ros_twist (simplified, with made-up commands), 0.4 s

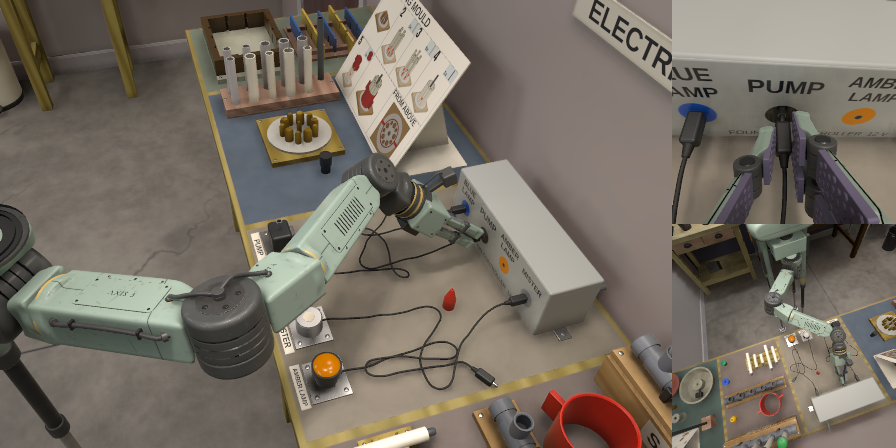R 968 -4 70, 77 -11 -63, -6 -99 9, 13. Base. Camera 491 -636 849, 23 66 -71, 95 -32 1

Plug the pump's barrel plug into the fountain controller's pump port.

twist: {linear: {x: 0.032, y: -0.002, z: -0.005}, angular: {x: 0.00, y: 0.00, z: 0.00}}
gripper: {position: 0.000}
cmd_vel: {linear: {x: 0.000, y: 0.000}, angular: {z: 0.000}}
